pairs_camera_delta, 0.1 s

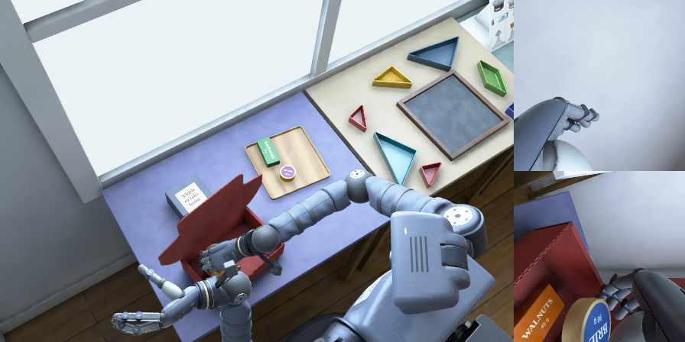R -117 254 1561, -35 0 94, -76 58 -28, 66, tips 15 5 125, 21 87 125, 4 86 125, -13 80 121, -27 82 109. L -253 248 1065, -93 -36 -2, 27 -71 66, 96, tips 15 12 123, 21 -106 124, 4 -106 125, -13 -107 122, -28 -104 102. Base. Camera 1603, 3 -49 -87

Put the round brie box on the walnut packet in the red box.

R: position x=-1 y=+19 z=+33 rotation rx=-0.1 ry=-0.4 rz=-0.1 grip=-15 thumb thumb_x=+0 thumb_y=+11 thumb_z=+0 index index_x=+0 index_y=-7 index_z=+0 middle middle_x=+0 middle_y=-5 middle_z=-1 ring ring_x=+0 ring_y=+0 ring_z=+0 little little_x=+0 little_y=+0 little_z=+0 | L: position x=+1 y=-1 z=+0 rotation rx=+0.0 ry=-0.1 rz=+0.1 | base forward=+0 left=+0 turn_left=+0.0
